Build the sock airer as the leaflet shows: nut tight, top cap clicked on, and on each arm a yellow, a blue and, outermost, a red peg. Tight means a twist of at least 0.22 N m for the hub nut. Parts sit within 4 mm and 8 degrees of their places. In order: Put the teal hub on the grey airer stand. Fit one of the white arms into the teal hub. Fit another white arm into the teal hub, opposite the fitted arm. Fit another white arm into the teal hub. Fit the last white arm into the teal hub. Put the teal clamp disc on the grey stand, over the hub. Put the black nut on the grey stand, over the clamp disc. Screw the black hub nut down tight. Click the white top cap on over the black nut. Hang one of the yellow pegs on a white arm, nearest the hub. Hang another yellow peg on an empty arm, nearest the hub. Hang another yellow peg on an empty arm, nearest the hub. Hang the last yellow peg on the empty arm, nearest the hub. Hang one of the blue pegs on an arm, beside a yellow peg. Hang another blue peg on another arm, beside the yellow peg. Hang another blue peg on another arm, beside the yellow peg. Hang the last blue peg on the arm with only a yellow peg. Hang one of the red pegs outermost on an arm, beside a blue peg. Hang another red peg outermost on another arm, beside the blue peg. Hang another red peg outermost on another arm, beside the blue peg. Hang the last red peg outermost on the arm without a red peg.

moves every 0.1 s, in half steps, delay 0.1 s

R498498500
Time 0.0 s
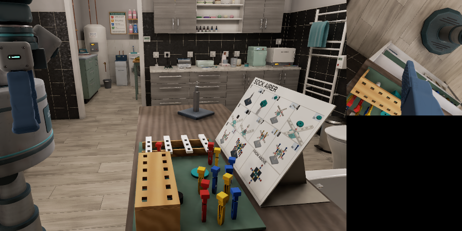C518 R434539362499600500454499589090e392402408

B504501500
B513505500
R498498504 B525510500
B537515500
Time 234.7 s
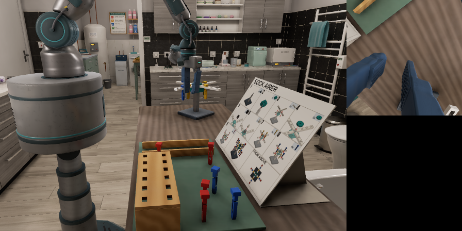C518 R521556498500600502428498570029e464415494

R508520373498496500500
R510520373498496500500
R508520373496496498500
R508520373496494498500
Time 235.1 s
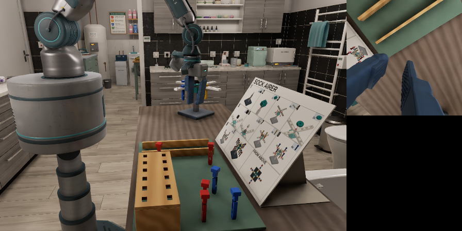C518 R523561472500600502426498567028e468419479

R508520373
R508520373498496500500
R508520373498496500500
R508520373496496498500
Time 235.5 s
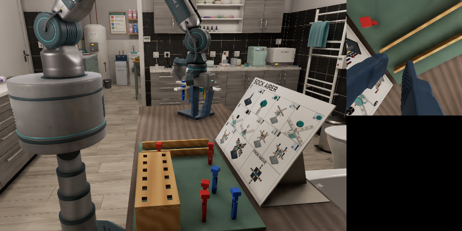C518 R525566445499600502424498565028e470426464

R508520373496496498500
R510520373498496500500
R510520373498496500500
R508520373498496498500
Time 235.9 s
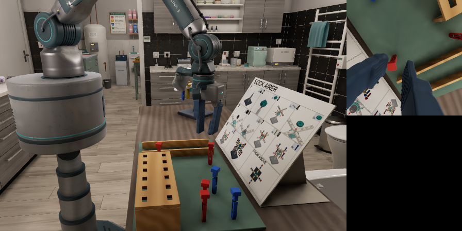C518 R528570419499600502422498562028e471435449

R508520377496496498500
R509518383496496500500
R508516402498496500500
R505510428
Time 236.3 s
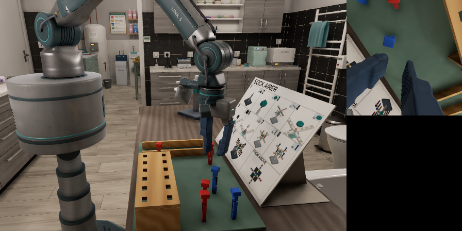C518 R530575395499600501420498560028e471448437

R500504458496498498500
R499498484
hold
R498498502
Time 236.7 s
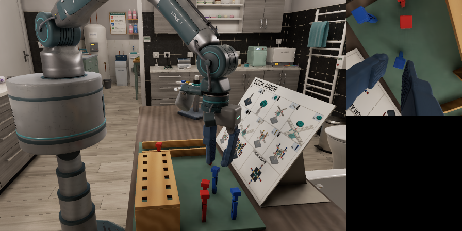C518 R530576389500600500419500559028e471451434

hold
hold
hold
R498496504
hold
